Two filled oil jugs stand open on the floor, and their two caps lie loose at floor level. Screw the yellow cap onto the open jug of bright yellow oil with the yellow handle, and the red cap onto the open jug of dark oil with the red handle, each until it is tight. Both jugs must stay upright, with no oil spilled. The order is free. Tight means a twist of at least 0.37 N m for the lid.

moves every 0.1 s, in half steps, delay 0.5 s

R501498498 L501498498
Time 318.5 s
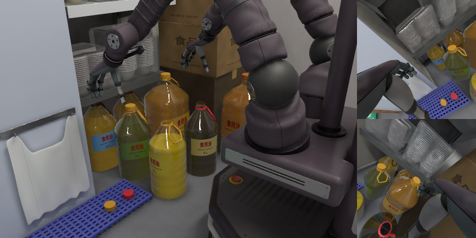C525 R518600600500600500424500565114t515476637i521609641m504609641r487610636l472611618e582485529 L440599511500600500576500434114t515524637i521391641m504391641r487390636l472389618e520486460

hold
Li501500500r500512501l500503502
Li502500500m501500500r501549491l498528508
Li502500500m502500500r502571464l501567494
Lr504559438l505575460
Li501500500r502528451l507545439
Ll504512456
Lr501501492l502498481
Lt500499500i500501500m500501500r500499494l501499494
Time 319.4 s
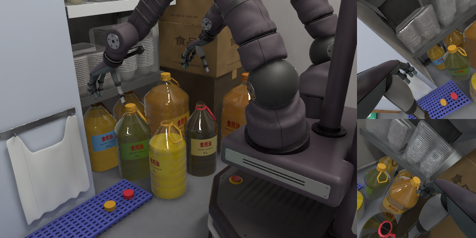C525 R518600600500600500424500565114t515476637i521609641m504609641r487610636l472611618e582485529 L440599511500600500576500434114t515525637i523391641m505391641r489441625l471423626e520486460

R510496492 L497510501t500489502i500512500m500512500r500499495
R524490480500502500500 L494530501t500487502
R549480458500504500500 L488560500500498500500t500485502i500511500m500512500
R574472437 L482592498500496500500m500505500
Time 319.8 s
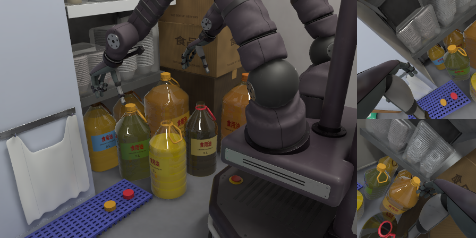C525 R518600600500600500424500565114t515476637i521609641m504609641r487610636l472611618e582485529 L440599511500600500576500434114t515525637i524391641m506391641r491469574l478469565e521486460

R595466425500506500500 L479616499500494500500i500505500m500505500
R610464427500508500500 L477628500i500504500m500504500
R622464439500508500500 L476632501502494501500t500505498i500502500m500502500
R629466457498508499500 L474632500t500494501i500507500m500507499r500500498l500499498
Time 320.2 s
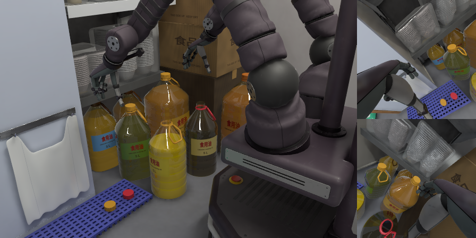C525 R522599597500600500425500566114t515476637i521609641m504609641r487610636l472611618e585483527 L439603511500600500576500435095t515513639i524403641m506403641r491468570l478469563e518488461

R634470484498510499500 L476632501502494501500t500499500i500501500m500501500r500501500l500499500
R635476510498510499500 L474634500t500490501i500504500m500504500r500500498l500500499
R631484538499510497500 L476634501502494501500t500502499i500497500m500497501r500500501l500500501
R624488562499508497500 L476634501i500498500
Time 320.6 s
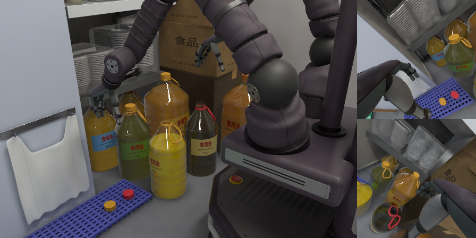C525 R539593586499600501428499569114t515476637i521609641m504609641r487610636l472611618e597475514 L435624511500600499577499437085t515508640i524408641m506408641r491468570l478469563e507499467

R616492583499508497500 L476634501502494501500l500500501
R609496595498508499500 L477634500
R599498598 L478634501502494501500
R593498597501506498500 L481634500
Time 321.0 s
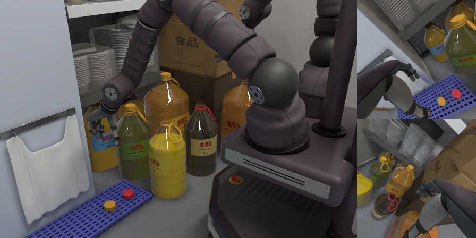C525 R560588586499600500432499573114t515476637i521609641m504609641r487610636l472611618e614472510 L430646511501600499579499439076t515502641i524411641m506412640r491468569l478468562e496515473

R578498583501506498500 L486630501502494501500
R560498563 L488624500
R538496537 L493604500502496501500
R519496519 L496578500
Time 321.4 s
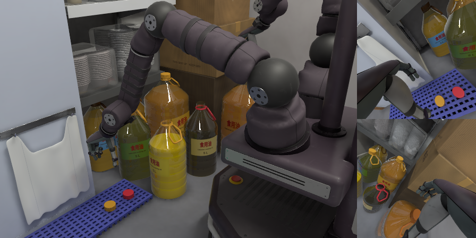C525 R578588601499600500435500576114t515476637i521609641m504609641r487610636l472611618e627474519 L427669512501600500581499441083t515506640i524409641m506409641r491468570l478468563e488535477

R509496505 L499546502
L500522500
hold
hold
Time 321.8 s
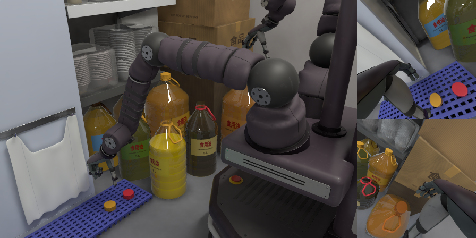C525 R589588613500600500437500577114t515476637i521609641m504609641r487610636l472611618e633477526 L424691512501600500583499444083t515507640i524409641m506409641r491468570l478468563e485555479

hold
hold
hold
hold
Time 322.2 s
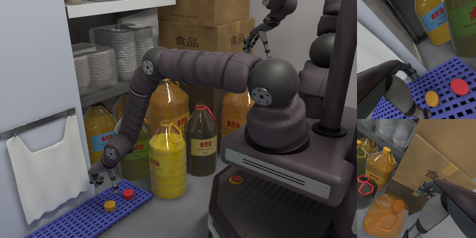C525 R590588613500600500437500577114t515476637i521609641m504609641r487610636l472611618e633477526 L424696512501600500583500444083t515507640i524409641m506409641r491468570l478468563e485561479

hold
R501496498
L500496500
hold
R502496497
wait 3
L501518498t500496500i500505500m500505500
L503542499
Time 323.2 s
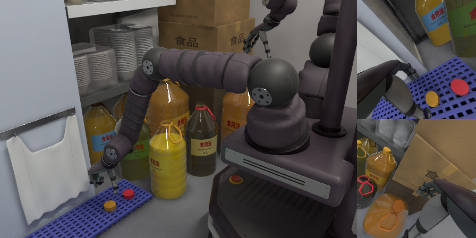C525 R590588613500600500437500577114t515476637i521609641m504609641r487610636l472611618e633477526 L424695512500600501583500444083t515507640i524409641m506409641r491468570l478468563e485561479

L506570499t500496500i500505500m500505500
L506584499t500496500i500505500m500505500
L504586498t500496500i500505500m500505500
L504576498t500496500i500505500m500505500
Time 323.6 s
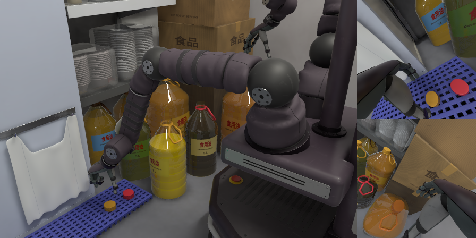C525 R590587613500600500437500577114t515476637i521609641m504609641r487610636l472611618e633477526 L424696512500600501583500444081t515506640i524410641m506410641r491468570l478468563e485561479

L503558499t500496500i500505500m501506500
L501540498i500505500m501506500
Lt500497500i500505500m500506500
L500508500t500497500i500505500m500506500
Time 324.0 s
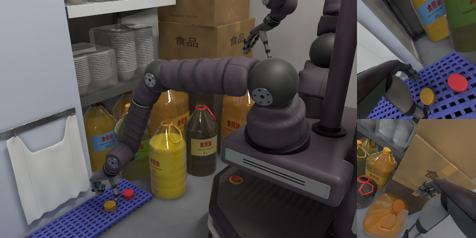C525 R590587613500600500437500577114t515476637i521609641m504609641r487610636l472611618e633477526 L425709512501600500583500444068t515500640i524417641m506417641r491468570l478468563e487574479

Lt500496500i500505500m500506500
Lt500496500i500506500m500506500
Lt500496500i500506500m500506500
Lt500496500i500506500m500506500
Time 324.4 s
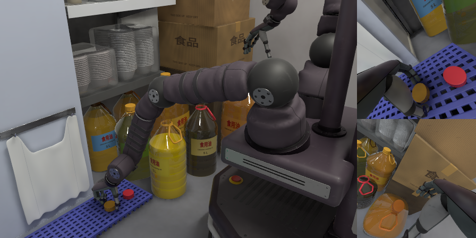C525 R590587613500600500437500577114t515476637i521609641m504609641r487610636l472611618e633477526 L425717512501600500583500444057t515496640i524423641m507424641r491468570l478468563e489584478

Lt499500500i500506500m500502500
Li500506500
Lt500498500i500501500m500502499
Lt501493499i500501499m500504498r500500499l500500499
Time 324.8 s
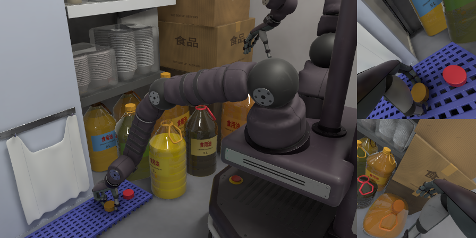C525 R590587613500600500437500577114t515476637i521609641m504609641r487610636l472611618e633477526 L425717512500600501583500444045t515492640i524431641m506432641r491468570l478468563e489584478

Lt501488499i499503498m500506498r500500497l500500497
Lt501486499i499506498m500507498r500500496
Lr500500496l500500497
Li499507498m499508497r500499496l500500497
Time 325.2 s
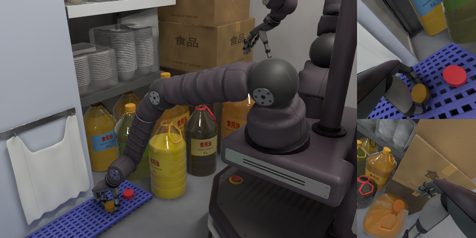C525 R590587613500600500437500577114t515476637i521609641m504609641r487610636l472611618e633477526 L425717512500600501583500444043t515492640i524435641m506434641r491468570l478468563e489584478

L500488500t500487498r500499496l500499497
L500468500r500499497l500499497
L500436500m500507498r500499497l500499497
L500402500
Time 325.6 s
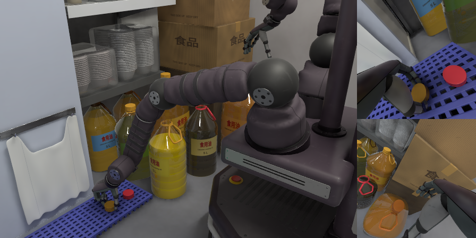C525 R590587613500600500437500577114t515476637i521609641m504609641r487610636l472611618e633477526 L425717512500600501583500444041t516490640i524435640m507434641r491468565l478468559e489584478

L500378500r500499497l499499497
L498364499
L500360500
L501358498r500498499l500498499
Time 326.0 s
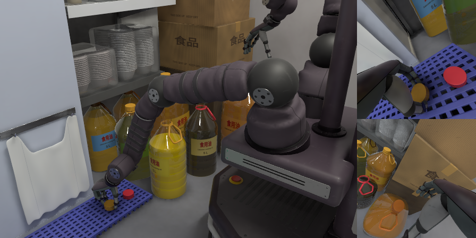C525 R590587613500600500437500577114t515476637i521609641m504609641r487610636l472611618e633477526 L425711512500600501583500444040t515490640i524435640m506434641r491466561l478467555e488579478

L501358498
L501360498
L500360500498498499500
L503360502
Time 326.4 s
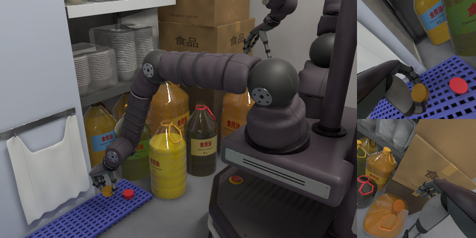C525 R590587613500600500437500577114t515476637i521609641m504609641r487610636l472611618e633477526 L425692512500600501583501444040t515490640i524435640m506434641r491465559l477466553e485557479

L510360506498496499500
L518360509500492500500
L527364517500488500500
L538368523500484500500
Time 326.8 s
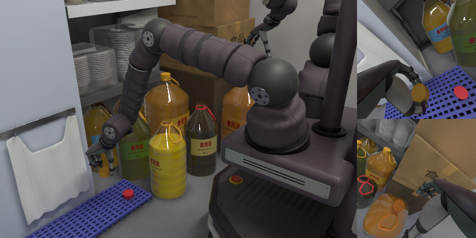C525 R590587613500600500437500577114t515476637i521609641m504609641r487610636l472611618e633477526 L425669512500600501583501444040t515490640i524435640m506434641r491464558l477464552e488536478

L550376533498478499500
L562384540498472499500
L575396550498466499500
L587406558500462500500
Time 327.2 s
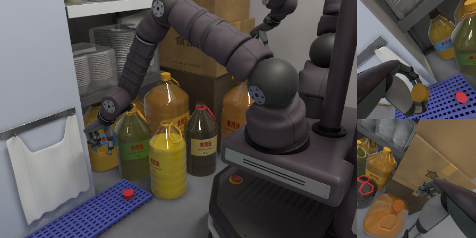C525 R590587613500600500437500577114t515476637i521609641m504609641r487610636l472611618e633477526 L427646513500600501585501447040t515490640i524435640m506434641r491464558l477464552e499518479

L596422566500458500500
L601434569500454500500
L605452574499452502500
L607464575499452502500
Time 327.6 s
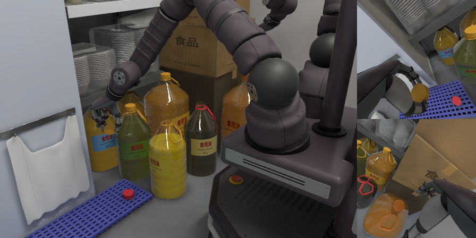C525 R590587613500600500437500577114t515476637i521609641m504609641r487610636l472611618e633477526 L437627519501600500592500460040t515490640i524435640m506434641r491464558l477464552e522509489

L609478574499452502500
L609488571497452501500
L605496569498452499500
L600498566498454499500
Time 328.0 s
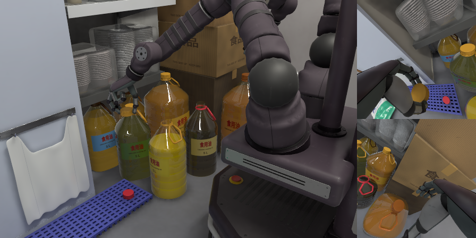C525 R590587613500600500437500577114t515476637i521609641m504609641r487610636l472611618e633477526 L453616530501600501599499484040t515490640i524435640m506434641r491464558l477464552e555517502

L588500556500462500500
L568500542500470500500
L544500527500482500500e518532502
Le506516501
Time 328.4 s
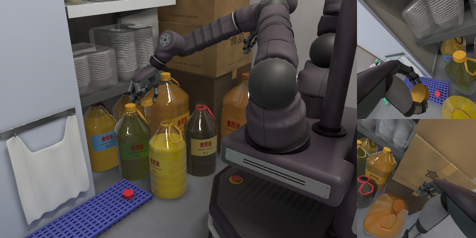C525 R590587613500600500437500577114t515476637i521609641m504609641r487610636l472611618e632477526 L471613542500600500599500512040t515490640i524435640m506434641r491464558l477464552e577533506

hold
hold
hold
hold
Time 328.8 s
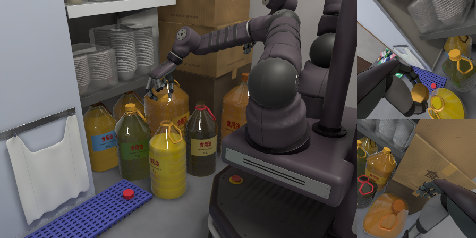C525 R590587613500600500437500577114t515476637i521609641m504609641r487610636l472611618e632477526 L483613550500600500595500531040t515490640i524435640m506434641r491464558l477464552e584541506

hold
hold
L501520498t500488499i499505499
L502546497t500489499m500507498
L502574497
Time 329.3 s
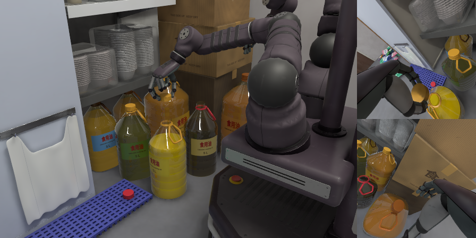C525 R590587613500600500437500577114t515476637i521609641m504609641r487610636l472611618e632477526 L484613551500600500595500532040t515490640i524435640m506434641r491464558l477464552e584542506

L502586497500498500500m500506498
L501576498t500490499
L501558498
L501530498
L501514498
hold
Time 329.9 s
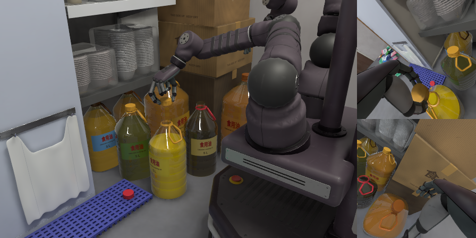C525 R590587613500600500437500577114t515476637i521609641m504609641r487610636l472611618e632477526 L484621550500600500595500532041t515490640i523435641m506434641r491464558l477464552e584547507

hold
L500498500
hold
hold
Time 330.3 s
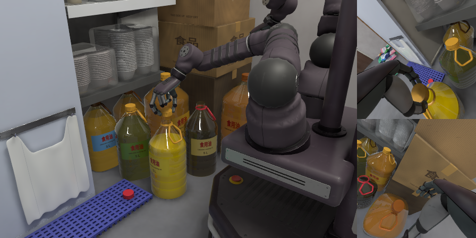C525 R590587613500600500437500577114t515476637i521609641m504609641r487610636l472611618e632477526 L485630550500600500595500532041t515490640i523435641m506434641r491464558l477464552e583551507

hold
L501500498
L500504500
L500508500
L498510499
L499510497
L499510497e499514502
L501512498
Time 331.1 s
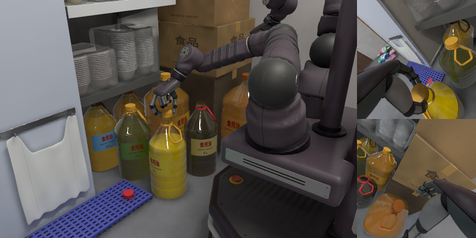C525 R590587613500600500437500577114t515476637i521609641m504609641r487610636l472611618e632477526 L485631550500600500595500532041t515490640i523435641m506434641r491464558l477464552e583551507

L500512500
L501512498
L501514498
L501498498
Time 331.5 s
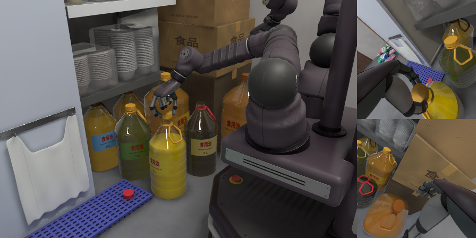C525 R590587613500600500437500577114t515476637i521609641m504609641r487610636l472611618e632477526 L485633550500600500595500532041t515490640i523435641m506434641r491464558l477464552e583552508

L500490500
hold
hold
hold
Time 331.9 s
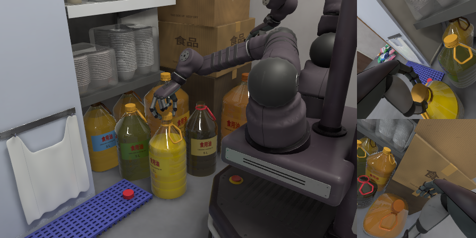C525 R590587613500600500437500577114t515476637i521609641m504609641r487610636l472611618e633476526 L485635550500600500595500532041t515490640i523435641m506434641r491464558l477464552e583554508

hold
Lt499492499
hold
hold
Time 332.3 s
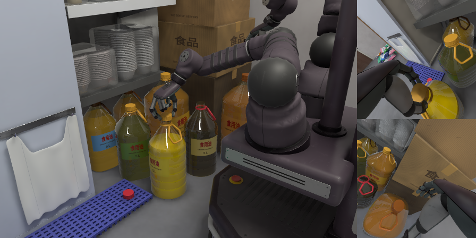C525 R590587613500600500437500577114t515476637i521609641m504609641r487610636l472611618e633476526 L484634550500600500595500533041t515490640i523434641m506433641r491464558l477464552e583554508

hold
hold
hold
hold
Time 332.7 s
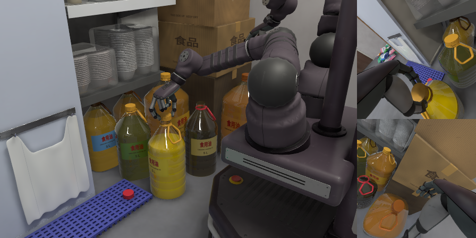C525 R590587613500600500437500577114t515476637i521609641m504609641r487610636l472611618e633476526 L484634550500600500595500533041t515488639i524433641m506432642r491464558l477464552e582554508

hold
hold
hold
hold
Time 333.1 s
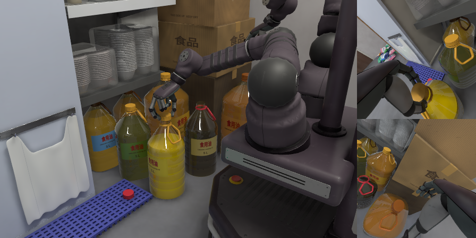C525 R590587613500600500437500577114t515476637i521609641m504609641r487610636l472611618e633476526 L484634550500600500595500533041t515488639i523433641m506432642r491464558l477464552e582554508

hold
hold
hold
hold
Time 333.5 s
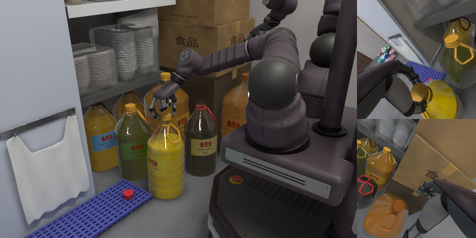C525 R590587613500600500437500577114t515476637i521609641m504609641r487610636l472611618e633476526 L484634550500600500595500533041t515488639i523433641m506432642r491464558l477464552e583554508

hold
L506492501
L506486501
L506474501
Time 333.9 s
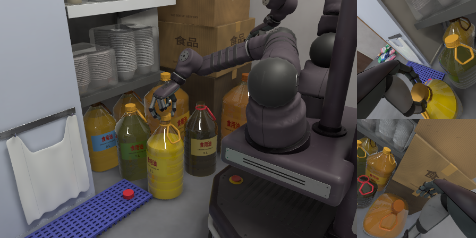C525 R590587613500600500437500577114t515476637i521609641m504609641r487610636l472611618e633476526 L484634550500600500595500533041t515488639i523433641m506432642r491464558l477464552e583554508

L503466502
L503466502
L500476500
L500484500t501491499
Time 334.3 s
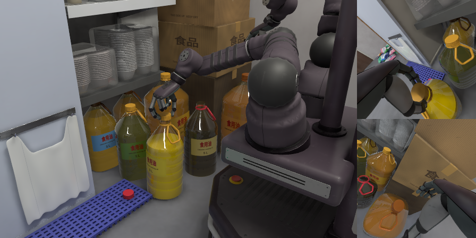C525 R590587613500600500437500577114t515476637i521609641m504609641r487610636l472611618e633476526 L484633550500600500595500533041t515488639i523433641m506432642r491464558l477464552e583553508

R501498498
hold
hold
hold
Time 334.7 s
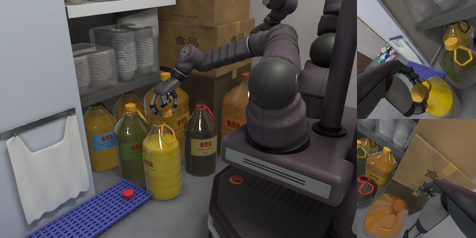C525 R590587613500600500437500577114t515476637i521609641m504609641r487610636l472611618e633476526 L485629551500600500595500532041t514490639i523435641m506433641r491464558l477464552e583550507

hold
hold
L495502497
L487506494
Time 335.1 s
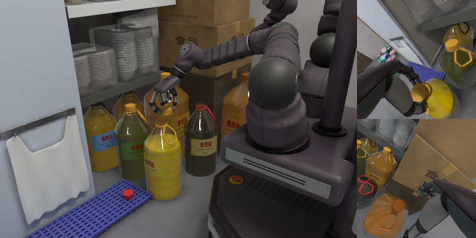C525 R590587613500600500437500577114t515476637i521609641m504609641r487610636l472611618e633476526 L485628551500600500595500532041t515490640i523435641m506433641r491464558l477464552e583550507

L477510491
R499496497 L471512487
L472512488
L478508489
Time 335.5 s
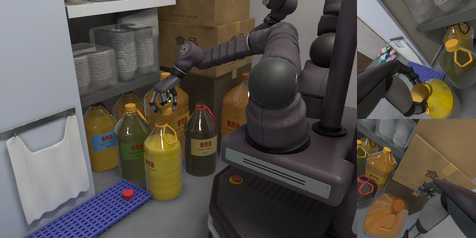C525 R590587613500600500437500577114t515476637i521609641m504609641r487610636l472611618e633476526 L484628551500600500595500532041t515490640i523435641m506433641r491464558l477464552e583550507

L489504495
R501498498
hold
hold
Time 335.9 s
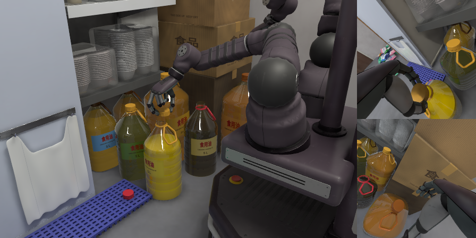C525 R590587613500600500437500577114t515476637i521609641m504609641r487610636l472611618e633476526 L481630549500600500595500532041t515490640i523435641m506433641r491464558l477464552e580550508

hold
hold
hold
L501500498
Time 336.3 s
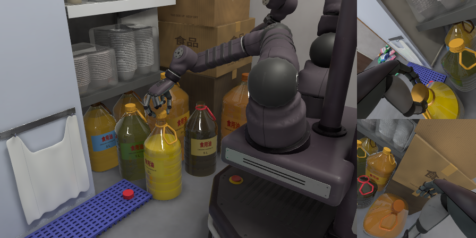C525 R590587613500600500437500577114t515476637i521609641m504609641r487610636l472611618e633476526 L479631548500600500595500532041t515490640i523435641m506433641r491464558l477464552e579551509

L501504498
L501508498
L500510500
L500512500
